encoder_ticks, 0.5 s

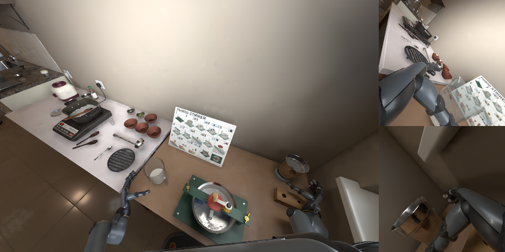R joints -26 17 19 76 43 19 69, 340 -629 96, 97 -1 -23, -1 -100 -2, 96, tips 17 -25 116, 30 118 116, 6 119 117, -19 119 114. L joints -29 5 9 86 140 -40 -47, 410 240 96, 68 -73 -4, -73 -68 2, 96, tips 17 26 116, 30 -119 116, 6 -120 117, -19 -119 114. Torso joints 808. Base. Head -4 46. Camera 130 -6 804, 69 -5 -72, -7 -100 0
1754,2240,2260,2917,2541,2261,2837,96,17,-25,116,30,118,116,6,119,117,-19,119,114,1722,2111,2155,3023,3646,1594,1513,96,17,26,116,30,-119,116,6,-120,117,-19,-119,114,808,0,0,2048,2001,2571

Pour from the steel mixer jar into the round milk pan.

done
